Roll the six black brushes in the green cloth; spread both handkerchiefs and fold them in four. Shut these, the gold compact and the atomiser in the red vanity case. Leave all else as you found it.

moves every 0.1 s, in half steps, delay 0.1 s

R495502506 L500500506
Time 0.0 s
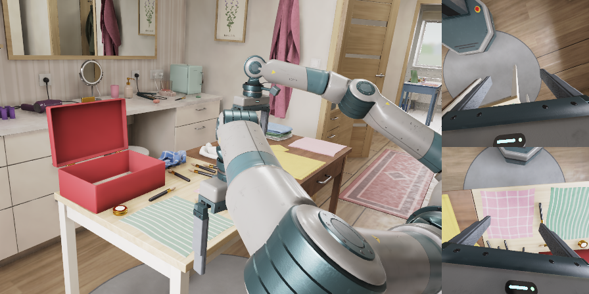C516 R527586535500600501425500434128e606539525 L508605403499600499425499434128e520550324

R495498506 L500496506
R495490504e522460504 L500488506e510506478
R495476504e522446504 L500474506e511492480
R495460506e522430504 L499460504e510480478
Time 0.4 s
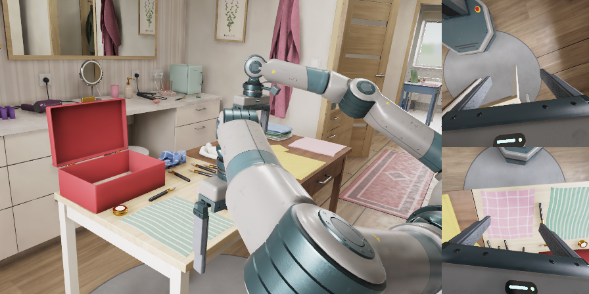C516 R527585535500600501425500434128e606538525 L508604403499600500425499434128e520550324

R495448506e521422502 L499448504e510470478
R495440506e518416499 L499438504e511462480
R493438504e518416499 L500436506e511460480
R494442506e521414502 L500440506e511462480
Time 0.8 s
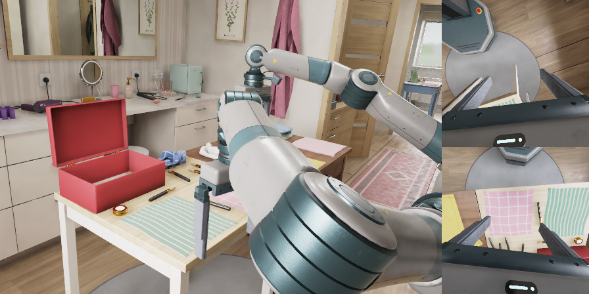C516 R527576535500600501425500434128e606531525 L508595403499600500425499434128e520541324

R494446506e522414504 L500444506e508464479
R494448506e523414506 L498446507e508466479
R494446506e525414505 L498446507e508466479
R494444506e525414505 L500444506e510466478
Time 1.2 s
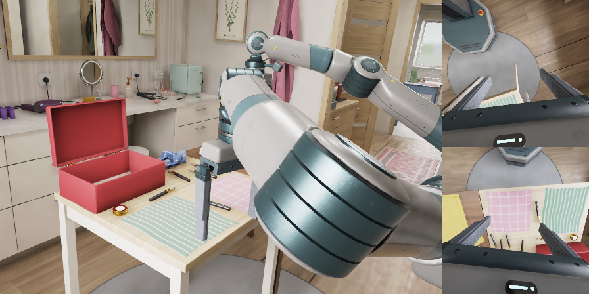C516 R527566535500600501425500434128e605522524 L508586403499600500425499434128e520531325

R495444506e525414505 L500444506e509468476
R495446504e525414505 L500444506e509468476
R493448504e525414507 L500446506e509470476
R494446506e525412507 L500444506e509468476
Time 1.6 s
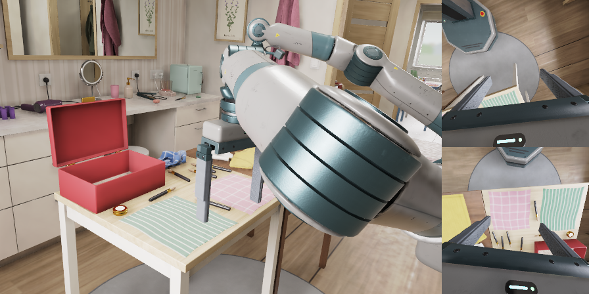C516 R527557535500600501425500434128e605513524 L508576403499600500425499434128e520522325

R494446506e525412507 L500446506e509468476
R494446506e525412507 L500446506e509468476
R494444506e525412507 L500444506e509468476
R494448506e526412509 L497446505e509472474
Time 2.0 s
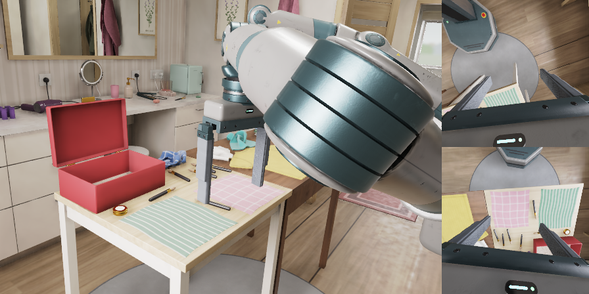C516 R527548535500600501425500434128e605504524 L508567403499600500425499434128e520513325

R494458506e529414512 L497456505e507480475
R494472506e529428512 L498470507e507494475
hold
hold
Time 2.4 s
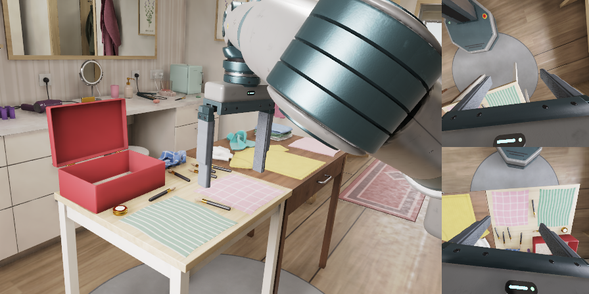C516 R527541535500600501425500434128e605495524 L508560403499600500425499434128e520505325

hold
hold
hold
B501500501
L500498506 B508502504
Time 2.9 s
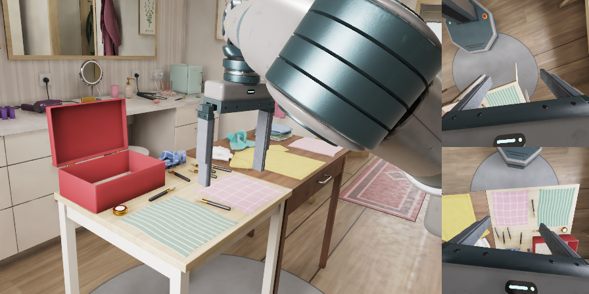C516 R527541535500600501425500434128e605495524 L508560403499600500425499434128e520504325

B519506511
B531509517
R482508509 B541512523
R484504511 B548514527
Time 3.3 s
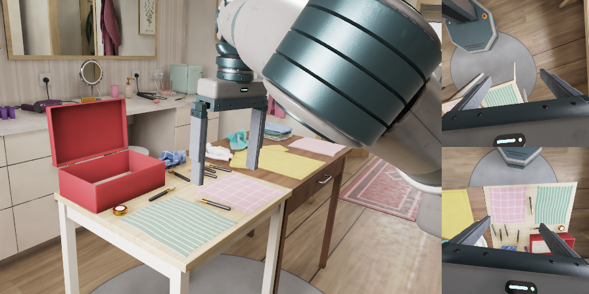C516 R518540535499600501427500431128e595495527 L503560402499600500427499432128e516504325

B552516530
B554517531
B554516531
B550515529
